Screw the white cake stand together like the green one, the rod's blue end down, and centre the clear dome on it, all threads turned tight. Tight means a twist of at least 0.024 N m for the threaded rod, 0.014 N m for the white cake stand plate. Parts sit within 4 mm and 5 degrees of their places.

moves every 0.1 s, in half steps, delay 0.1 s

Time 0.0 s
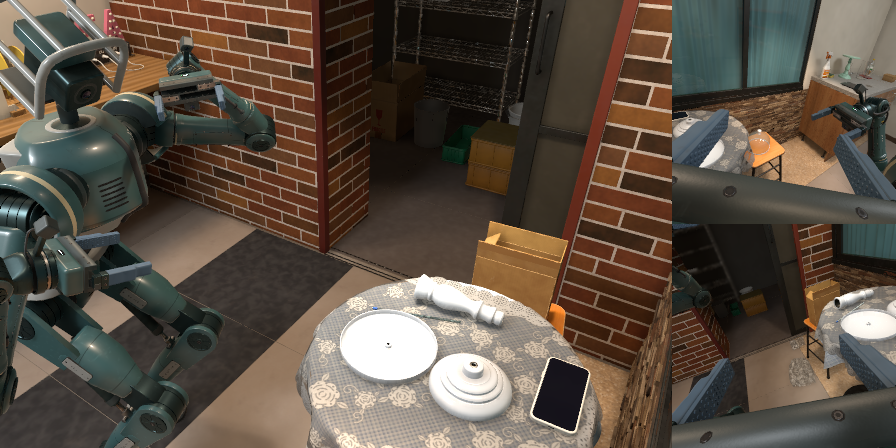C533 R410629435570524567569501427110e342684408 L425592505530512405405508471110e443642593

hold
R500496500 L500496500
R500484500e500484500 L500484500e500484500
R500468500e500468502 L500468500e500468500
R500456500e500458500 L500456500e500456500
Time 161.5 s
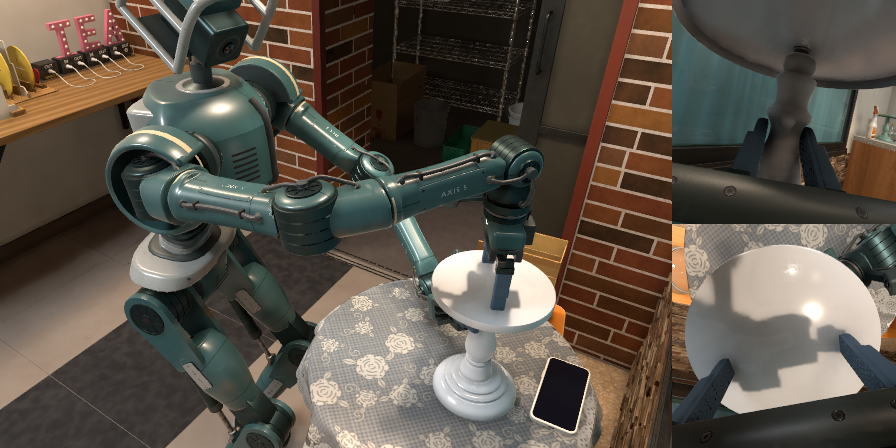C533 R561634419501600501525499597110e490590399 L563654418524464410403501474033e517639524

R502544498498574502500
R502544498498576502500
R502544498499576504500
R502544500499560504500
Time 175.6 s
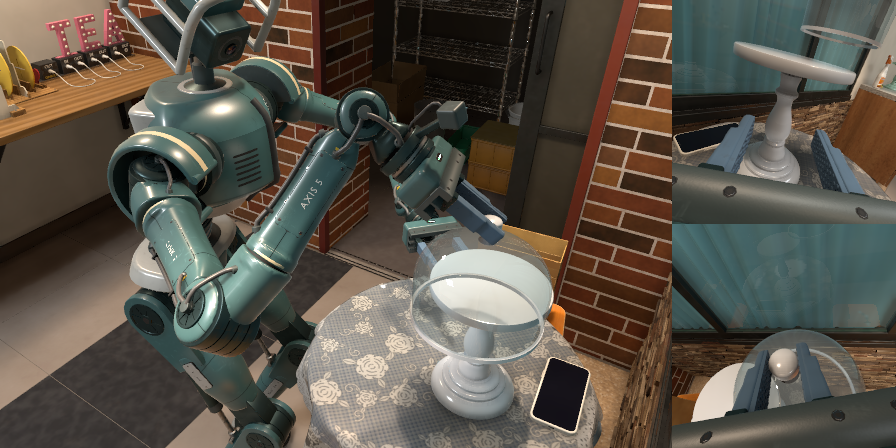C533 R552584389579557477471500404027e467607376 L554650454526504404404500474060e522630577

R561496580500476500500
R550508588500472498500
R527526589500470500500
R507540586502470500500
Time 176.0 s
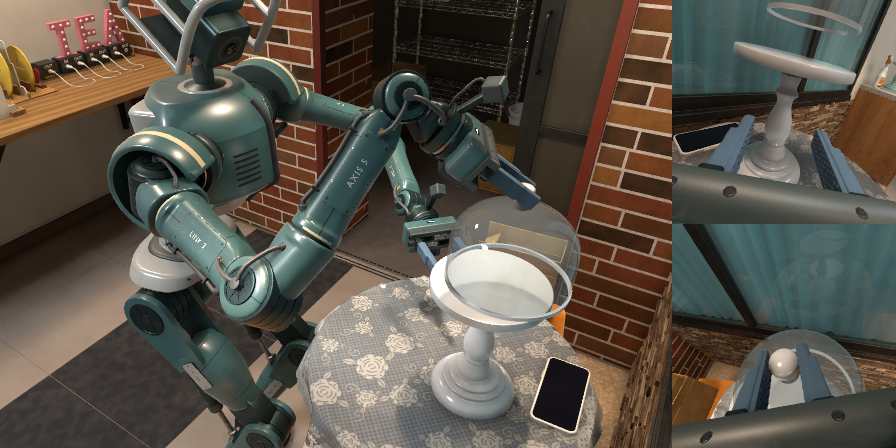C533 R565585407582557492490500400027e476607383 L554650454526504404404500474060e522630577

R492540568502476500500
R486530544500482500500
R489516524
hold
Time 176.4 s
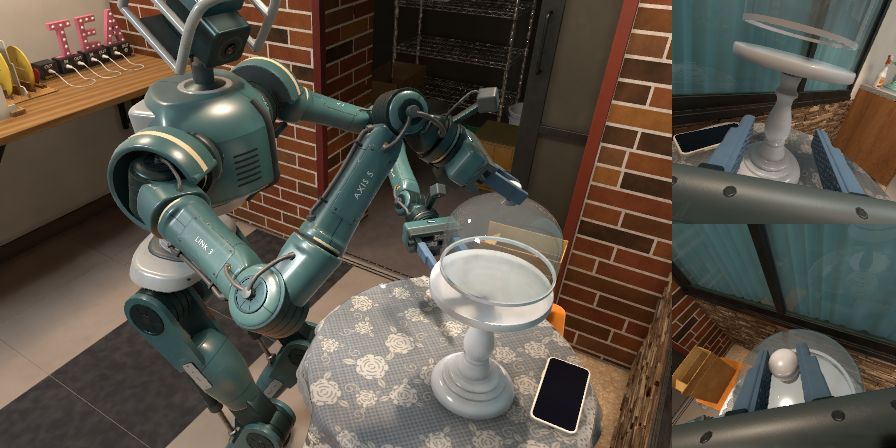C533 R564593420582557506506500400027e476612383 L554650454526504404403500474060e522630577

R500500502
hold
hold
R498500498
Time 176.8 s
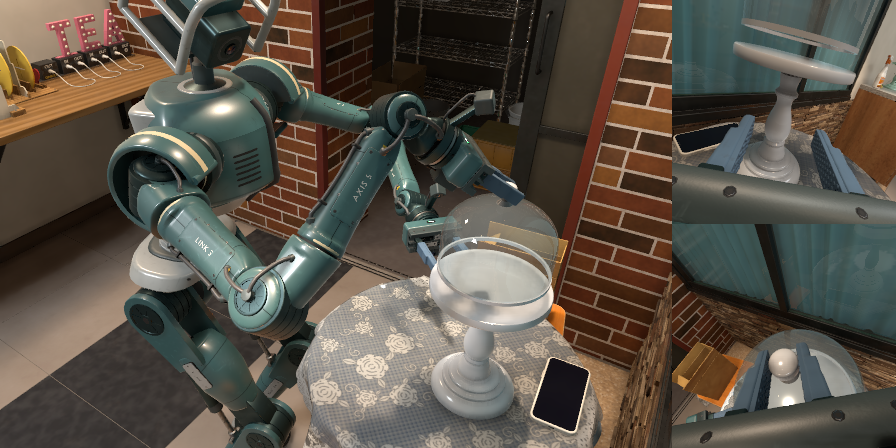C533 R564593420582557506506501400027e476612383 L554650454526504404403500474060e522630577

R500502498
R500506498
R500510498
R500510498502498500500
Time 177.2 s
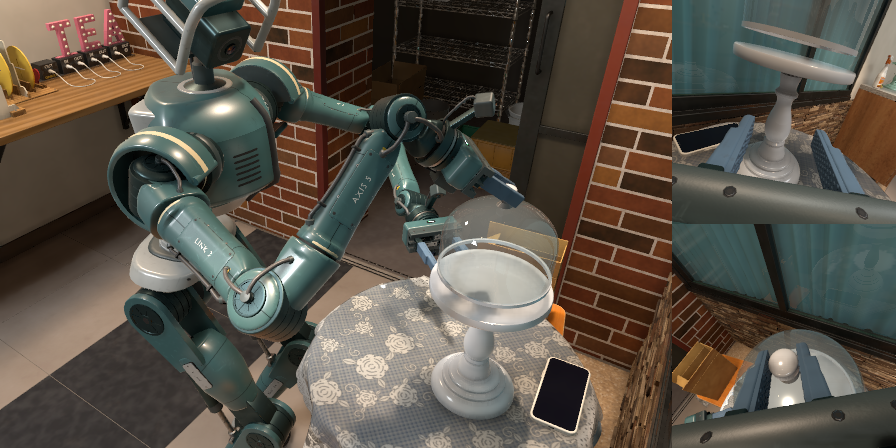C533 R564594420582557506506501400027e475613382 L554650454526504404403500474060e522630577

R500508500
R500508498
R498510498
R498510498500500502500
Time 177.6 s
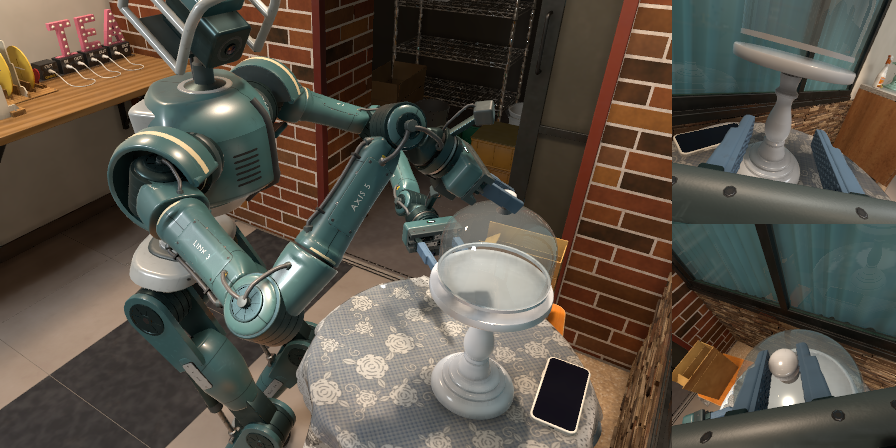C533 R564596419582557507507501400027e474615382 L554650454526504404403500474060e522630577

R500510498
R500510500e501514504
R500510500e498514502
R500510500
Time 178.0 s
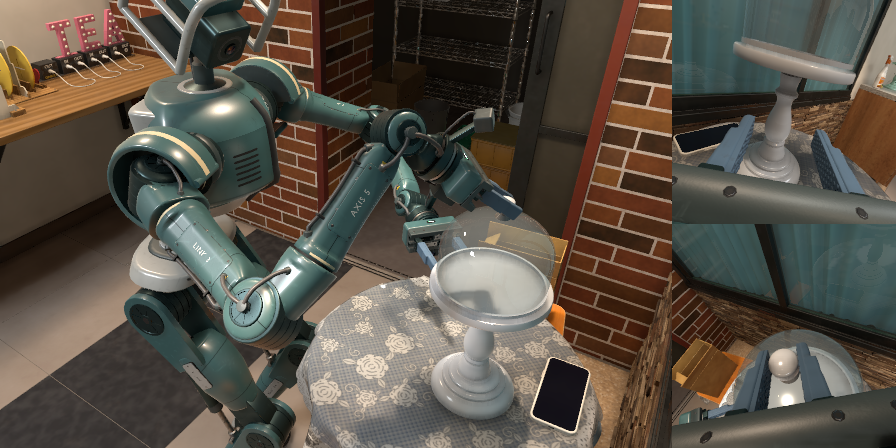C533 R564599419581558507507502400027e474617382 L554650454526504404403500474060e522630577

R500510498
R500510500
R502500500
hold
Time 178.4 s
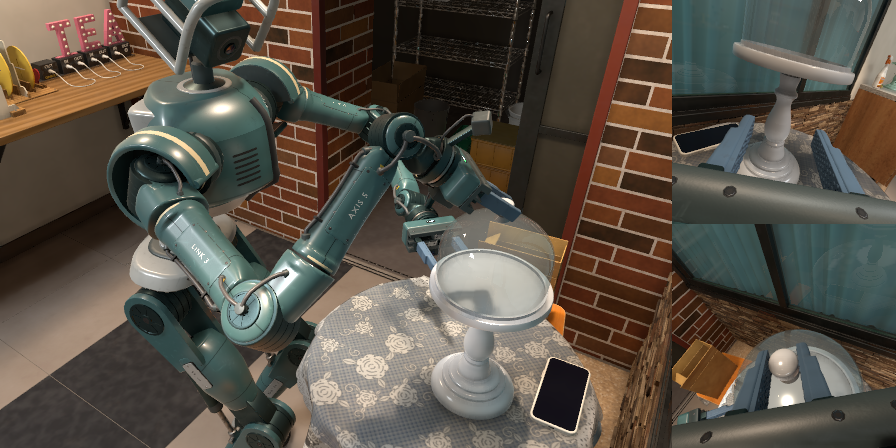C533 R563599419582557507507502400027e473617382 L554650454526504404403500474060e522630577

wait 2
R500500500
hold
R500500500502500500529
hold
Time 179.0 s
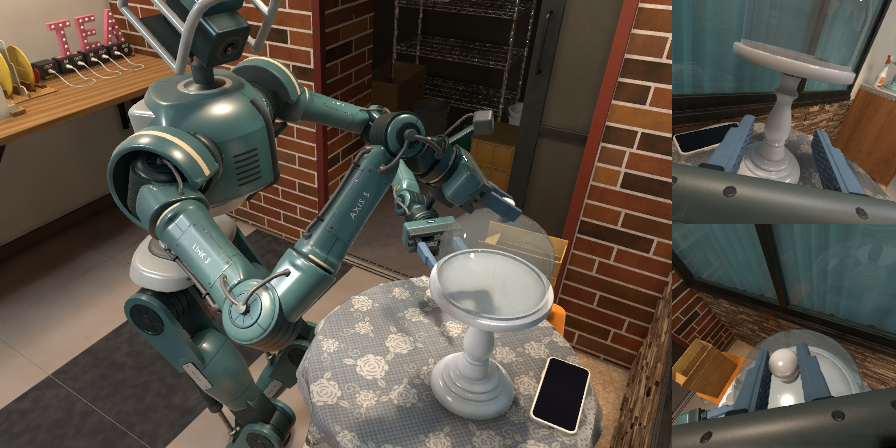C533 R564599419582557507507502400030e473617382 L554650454526504404403500474060e522630577

hold
hold
hold
hold
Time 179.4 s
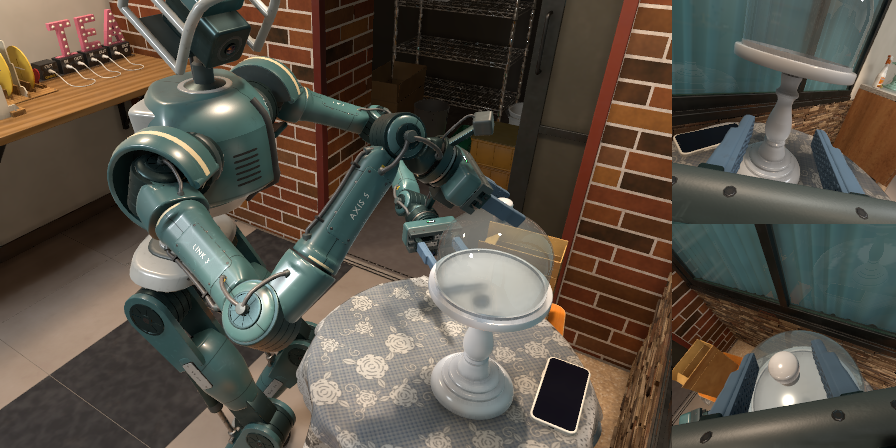C533 R564599419582557507507502400056e473617382 L554650454526504404403500474060e522630577

hold
hold
R496496501
R488490500
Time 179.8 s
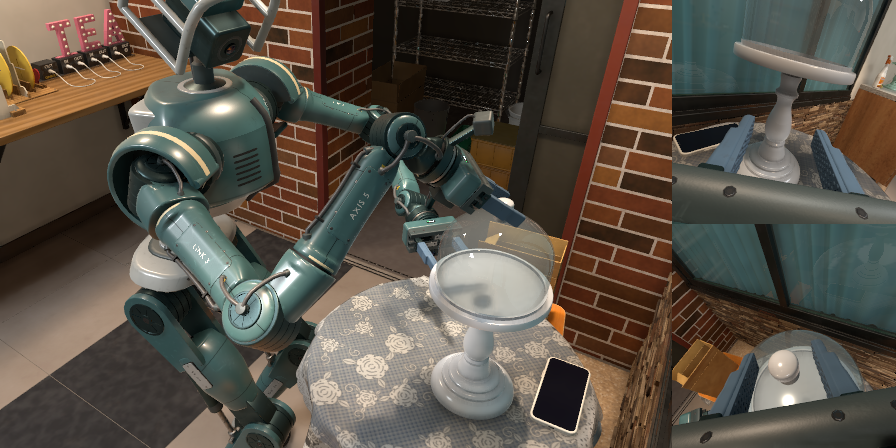C533 R563599419582557507507503400056e473617382 L554650454526504404403500474060e522630577

R473480496
R457470494
R443462494
R428458495
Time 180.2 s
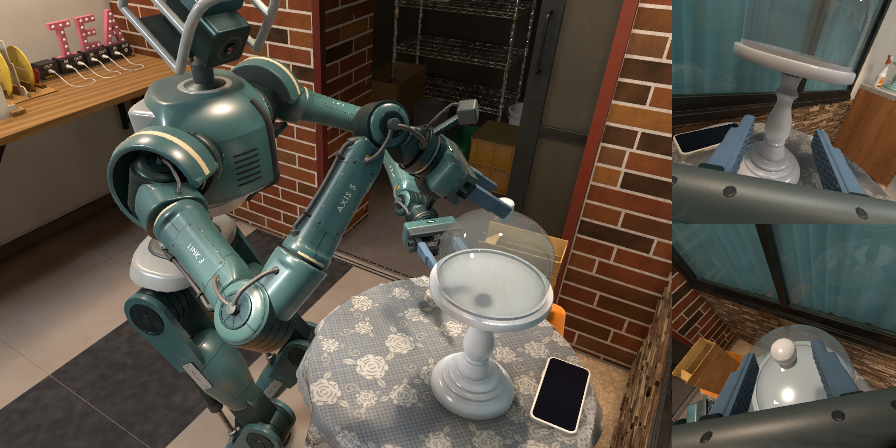C533 R554593418582557507507502400056e470614379 L554650454526504404403500474060e522630577

R420458494
R418458492
R432464492498502502500
R453474495
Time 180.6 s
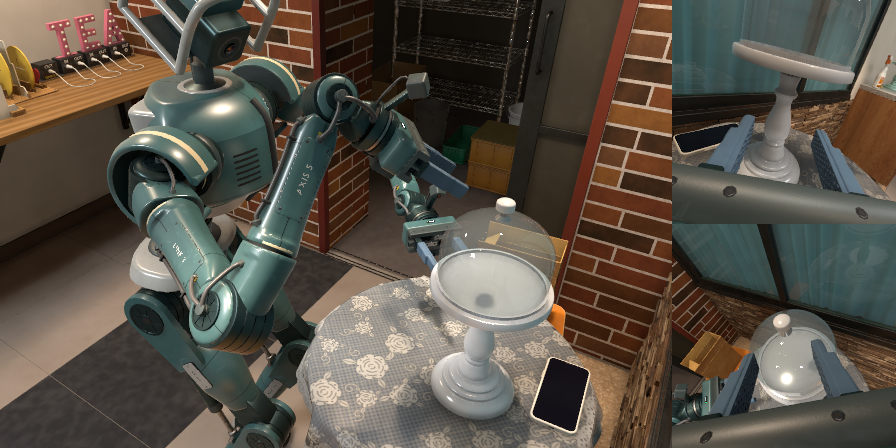C533 R538584417582557507507502400056e464609374 L554650454526504404403500474060e522630577

R473488498
R490496500
hold
hold
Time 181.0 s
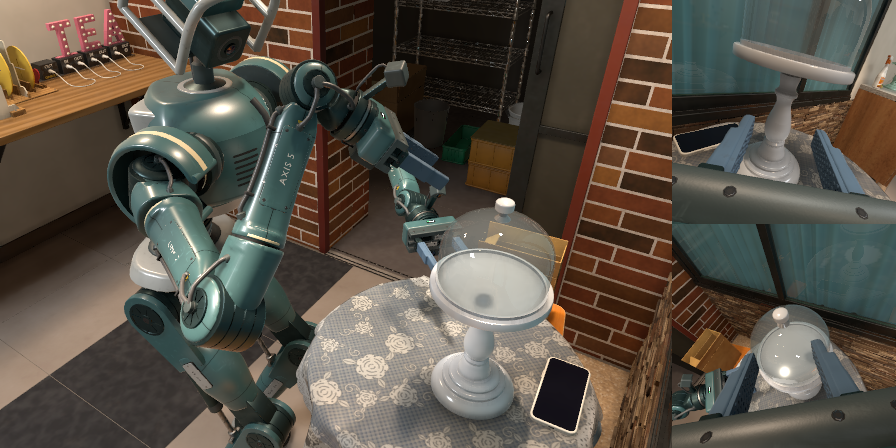C533 R534582417581558506506502400056e463608373 L554650454526504404403500474060e522630577

hold
R500500500
hold
hold
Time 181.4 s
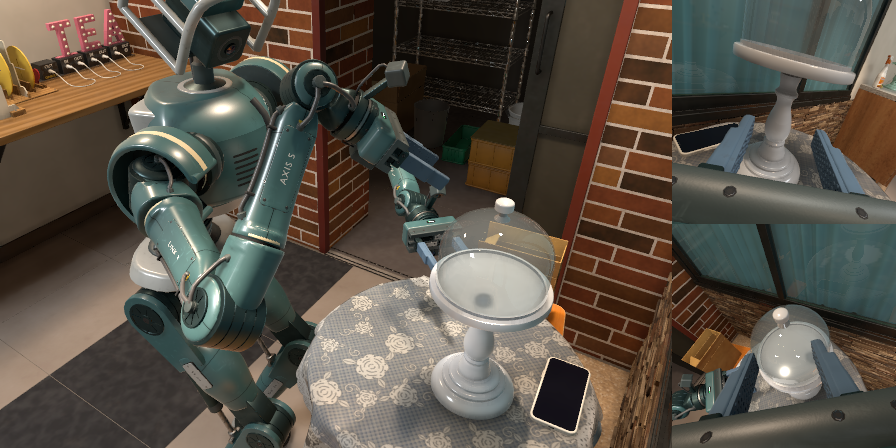C533 R534582417581558506506502400056e463608373 L554650454526504404403500474060e522630577

hold
hold
hold
hold
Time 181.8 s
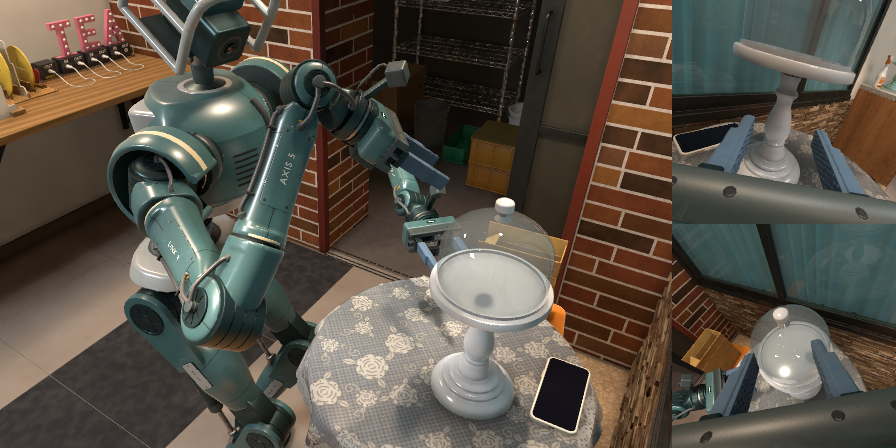C533 R534582417581558506506502400056e463608373 L554650454526504404403500474060e522630577

done
